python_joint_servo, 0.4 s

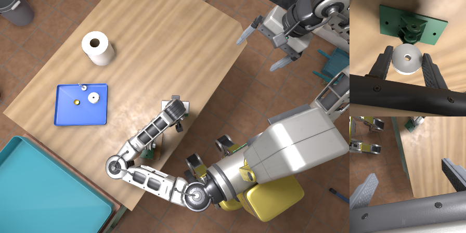R joints 160 30 -108 75 -28 106 -62, 321 -117 468, 10 30 -95, 88 41 22, 110. L joints 75 42 -70 125 -108 91 -134, 403 96 73, 29 -19 -94, 55 84 0, 49. Torso joints 416. Base. Camera 189 229 1026, 17 -10 -98, -51 -86 0
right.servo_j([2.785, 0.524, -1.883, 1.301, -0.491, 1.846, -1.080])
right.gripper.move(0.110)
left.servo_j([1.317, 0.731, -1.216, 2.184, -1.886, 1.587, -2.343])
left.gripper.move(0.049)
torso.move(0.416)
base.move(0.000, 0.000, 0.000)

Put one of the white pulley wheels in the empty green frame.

left.servo_j([1.198, 0.877, -1.217, 2.372, -2.139, 1.394, -2.287])
left.gripper.move(0.039)
